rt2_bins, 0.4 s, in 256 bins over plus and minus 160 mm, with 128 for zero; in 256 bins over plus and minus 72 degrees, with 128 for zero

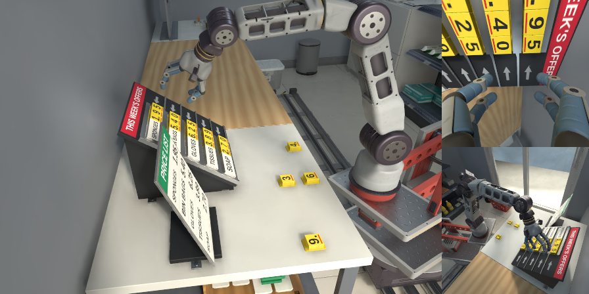R 903 -331 229, 37 -52 -77, 75 -32 57, 73, tips 19 -45 146, 18 44 147, -18 42 147, -18 -42 146. Base. Camera 1223 575 629, -38 -75 -55, -88 47 -4

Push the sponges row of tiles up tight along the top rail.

0 82 111 153 128 128 128 113 129 128 129 128 128 128 128 128 128 128 128 128 128 128 128
